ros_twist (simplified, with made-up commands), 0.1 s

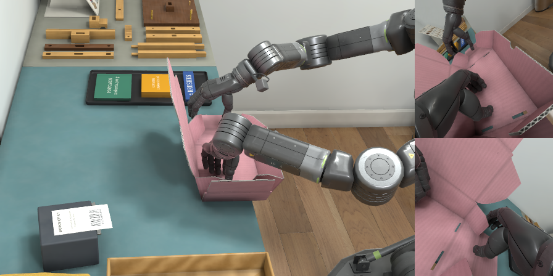R 628 -167 827, 17 -1 -98, 98 -3 17, 58, tips 16 11 125, 21 84 125, 4 83 125, -12 83 122, -27 85 109. L 616 48 797, 1 -1 -100, 0 100 -1, 46, tips 15 -16 124, 21 -77 125, 3 -77 125, -12 -78 122, -28 -80 109. Base. Camera 868 1266 1722, -14 -82 -55, -99 13 5

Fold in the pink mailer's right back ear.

right_twist: {linear: {x: -0.019, y: 0.157, z: 0.071}, angular: {x: 0.00, y: 0.00, z: 0.00}}
right_gripper: {position: 0.057}
right_thumb: {thumb_x: 0.000, thumb_y: 0.000, thumb_z: 0.000}
right_index: {index_x: 0.000, index_y: 0.000, index_z: 0.000}
right_middle: {middle_x: 0.000, middle_y: 0.000, middle_z: 0.000}
right_ring: {ring_x: 0.000, ring_y: 0.000, ring_z: 0.000}
right_little: {little_x: 0.000, little_y: 0.000, little_z: 0.000}
left_twist: {linear: {x: 0.000, y: 0.000, z: 0.000}, angular: {x: 0.00, y: 0.00, z: 0.00}}
left_gripper: {position: 0.046}
left_thumb: {thumb_x: 0.000, thumb_y: 0.000, thumb_z: 0.000}
left_index: {index_x: 0.000, index_y: 0.000, index_z: 0.000}
left_middle: {middle_x: 0.000, middle_y: 0.000, middle_z: 0.000}
left_ring: {ring_x: 0.000, ring_y: 0.000, ring_z: 0.000}
left_little: {little_x: 0.000, little_y: 0.000, little_z: 0.000}
cmd_vel: {linear: {x: 0.000, y: 0.000}, angular: {z: 0.00}}
